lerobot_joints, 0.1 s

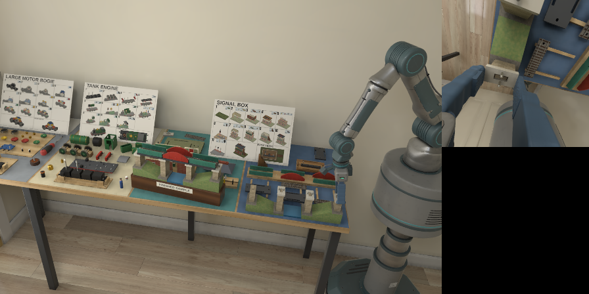R joints -95 33 123 3 34 -156, -14 399 117, -1 -18 -98, 93 -37 5, 56. Torso joints 248. Base. Camera -1169 1213 1102, 83 -21 -52, -21 -98 5
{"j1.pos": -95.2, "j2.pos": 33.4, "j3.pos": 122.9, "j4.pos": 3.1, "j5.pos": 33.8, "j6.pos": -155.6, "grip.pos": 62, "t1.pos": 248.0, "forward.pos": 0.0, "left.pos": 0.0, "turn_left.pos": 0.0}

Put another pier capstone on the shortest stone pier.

{"j1.pos": -95.2, "j2.pos": 33.5, "j3.pos": 122.9, "j4.pos": 3.1, "j5.pos": 33.8, "j6.pos": -155.7, "grip.pos": 74, "t1.pos": 247.9, "forward.pos": 0.0, "left.pos": 0.0, "turn_left.pos": 0.0}
